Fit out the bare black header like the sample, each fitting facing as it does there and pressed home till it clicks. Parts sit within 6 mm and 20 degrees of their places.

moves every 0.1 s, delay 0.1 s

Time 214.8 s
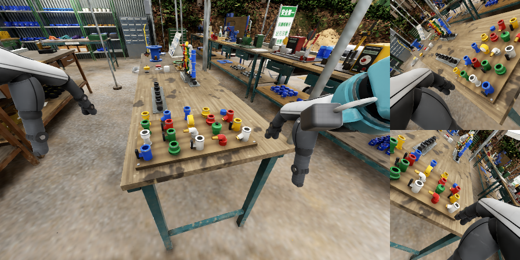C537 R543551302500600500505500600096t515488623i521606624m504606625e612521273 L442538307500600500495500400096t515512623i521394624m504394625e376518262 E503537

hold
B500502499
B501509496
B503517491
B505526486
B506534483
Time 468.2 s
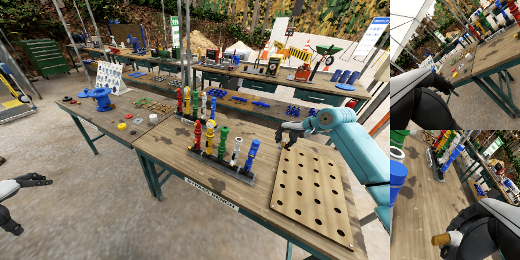C538 R594607370500600500478500598023t515528624i524565625m506566625e611583278 L392597298499597526504526403096t515512623i521394624m504394625e371547193 E492538

R451476517
R450477514
R449478512
R447480507
R446483501
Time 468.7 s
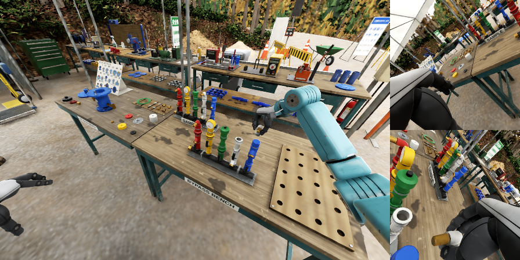C538 R567594377500600500478500598023t515528624i524565625m506566625e598580294 L392597298499597526504526403096t515512623i521394624m504394625e371547193 E492538

R452488492
R464496483
R479501482
R492502489
hold
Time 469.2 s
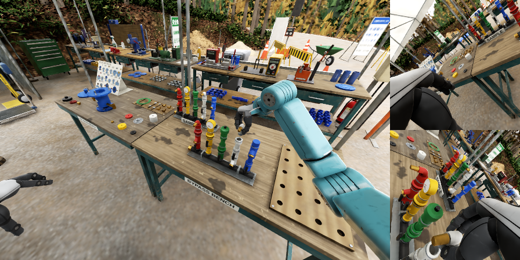C538 R548591372500600500478500598023t515528624i524565625m506566625e588581298 L392597298499597526504526403096t515512623i521394624m504394625e371547194 E492538

hold
hold
R500506500500500502500
R499511499500500503500
R499513499
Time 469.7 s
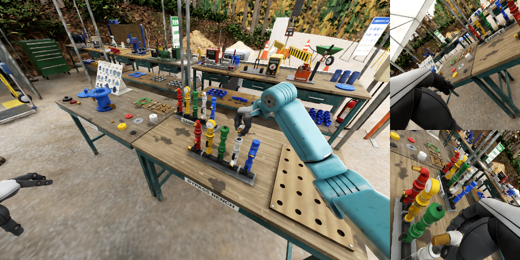C538 R548593371498600500478500598023t515528624i524565625m506566625e589582297 L392597298499597526504526403096t515512623i521394624m504394625e371547193 E492538

R500511499
R500510500
R500508500
R500505500
hold
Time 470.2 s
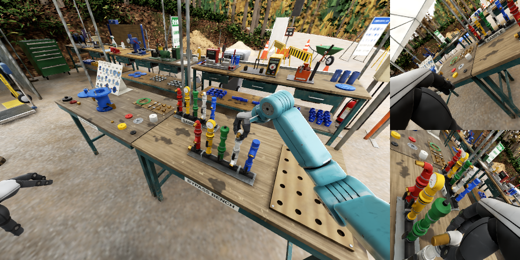C538 R548598371497600500478499598023t515528624i524565625m506566625e589585295 L392597298499597526504526403096t515512623i521394624m504394625e371547193 E492538

hold
R500503500t501510498i499495499m500496499
R500506500t500503500i500498500m500498500
R500505500t500499500i500501500m500501500
Rt500499500i500501500m500501500
R500499500t500499500i500502500m500502500
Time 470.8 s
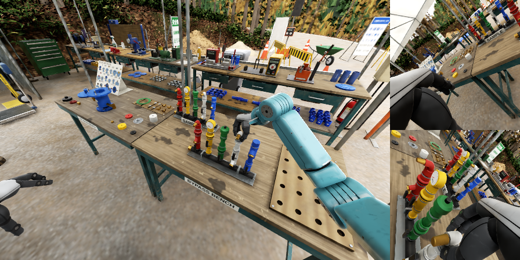C538 R548599371497600500478499598025t515526625i525566626m506566626e589586294 L392597298499597526504526403096t515512623i521394624m504394625e371547193 E492538

R500496500t500498500i500503500m500503500
R500487500t500494500i500506500m500506500
R500478500
R500474500t500497500i499503500
R499475502
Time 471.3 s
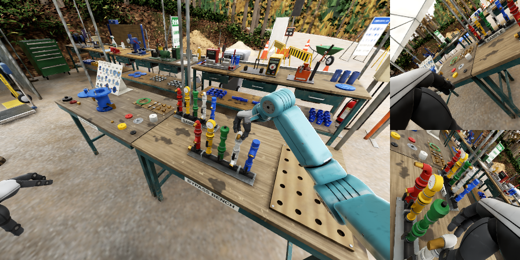C538 R548594371497600500478499598036t515521625i525572626m506572626e589584296 L392597298499597526504526403096t515512623i521394624m504394625e371547193 E492538

R495484512500500499500
R491496520500500497500
R492506515
R498512506
R501513500
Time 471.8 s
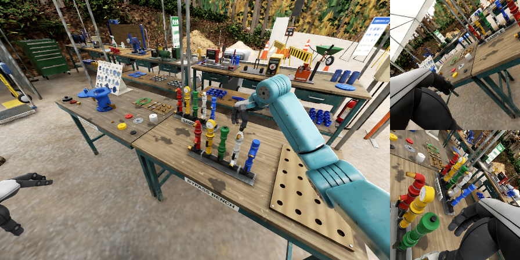C538 R546589377500600500478500598038t515520625i524573626m506574626e585579302 L392598298499597526504526403096t515512623i521394624m504394625e371547193 E492538

R502516499
R502519501
R503521501
hold
R502521500
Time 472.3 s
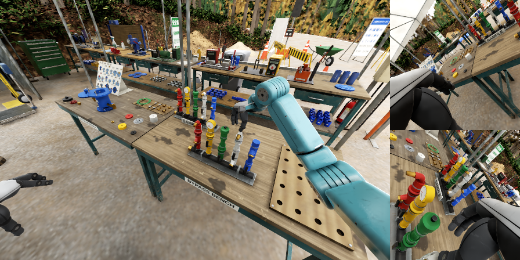C538 R546589378499600500478500598038t515520624i524573626m506574626e585579302 L392598298499597526504526403096t515512623i521394624m504394625e371547194 E492538

hold
hold
R501508501t500499501
R501497499
R505494490
R509495480
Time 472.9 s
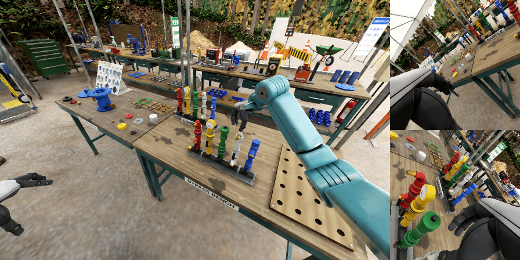C538 R546589377500600498478502598038t515520625i524573626m506574626e584578302 L392597298499597526504526403096t515512623i521394624m504394625e371547193 E492538

R507507483
R503519494
R500525500
R500523501t500505500i500496500m500497500
R501517500t500507500i500494500m500494500
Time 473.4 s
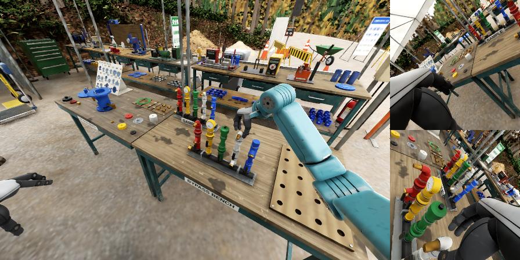C538 R548594371500600500478500598038t515520625i524573626m506574626e589583296 L392597298499597526504526403096t515512623i521394624m504394625e371547193 E492538

R500512500i500494500
R500507500t500506500i500493500m500494500
Rt500501500i500493500m500494500
Ri500499499m500494499
Rt500505499i500496499m500499499
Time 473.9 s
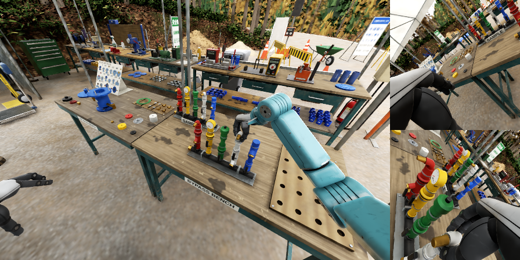C538 R548600371500600500478500598025t515526625i524566626m506566626e589586294 L392597298499597526504526403096t515512623i521394624m504394625e371547193 E492538

Rt501511497i499494498m500498498
Rt501515496i499492498m500496498
Rt501512497i499493498
hold
R500498500
R500496500
Ri499492498
Rt501513497m500494498
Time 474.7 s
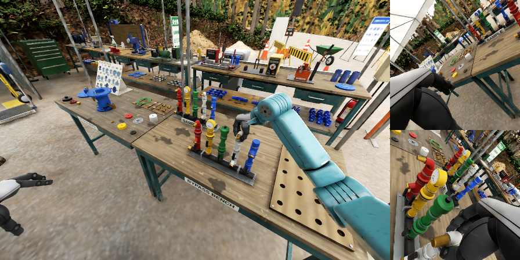C538 R548600371500600500478500598023t516527625i524565626m506565625e589586294 L392597298499597526504526403096t515512623i521394624m504394625e371547193 E492538

Rt501515496i498491498
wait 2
R500498500t500508499i499495499m500497499
R500499500t501500500i501500500m500500499
R500500500t500499500i500501500m500501500
Rt500499500i500502500m500502500
R500499500t500499499i500502499m500502500
R500495499t500498500i500503500m500503500
R500480499t500493499i500507499m500506500
R502465498t500495500
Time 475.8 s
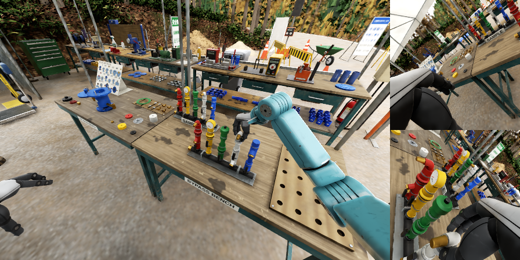C538 R548598371500600500478500598029t516524625i525568626m507568625e589585295 L392597298499597526504526403096t515512623i521394624m504394625e371547193 E492538

R510462490t500497500i499503500
R521469480i499502500m500502500
R531482471t500494500i500506500m500507500
R536492466t500489500i500511500m500512500
R539498464t500486500i500514500m500514500
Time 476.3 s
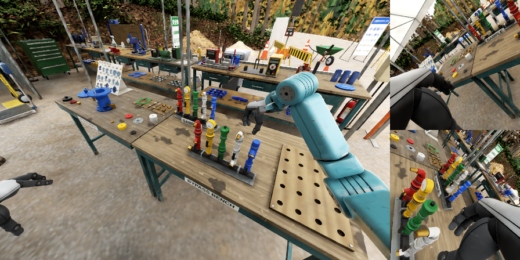C538 R556583364500600501478499598042t516518625i524575625m507575625e595580295 L392597298499597526504526403096t515512623i521394624m504394625e371547193 E492538

R539500463e542497464
R539501462e542494459
R539501462
R539502463
R538503464
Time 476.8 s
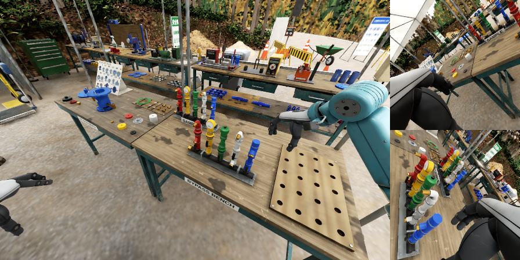C538 R576582344500600501478499598069t516505625i524589625m507589625e615580275 L392597298499597526504526403096t515512623i521394624m504394625e371547193 E492538

R535504467
R530504472
R518503483
R507501494
hold
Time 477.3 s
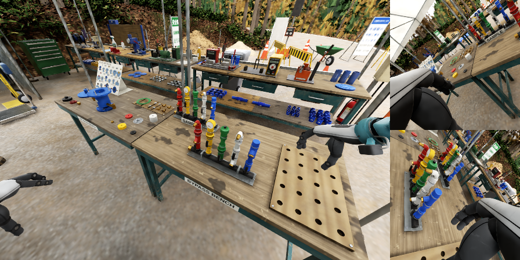C538 R592584329500600501478499597070t515504625i524589625m507589625e621583257 L392597298499597526504526403096t515512623i521394624m504394625e371547194 E492538

hold
hold
hold
hold
hold
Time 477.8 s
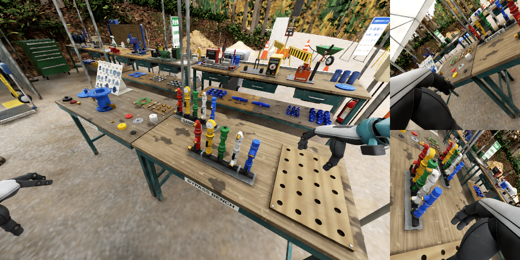C538 R593584329500600500478500598070t515504625i524589625m507589625e621583257 L392597298499597526504526403096t515512623i521394624m504394625e371547193 E492538

hold
hold
hold
hold
hold
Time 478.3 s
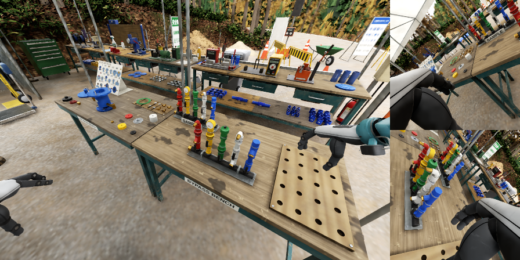C538 R593584329500600500478500598070t515504625i524589625m507589625e621583257 L392597298499597526504526403096t515512623i521394624m504394625e371547193 E492538

done
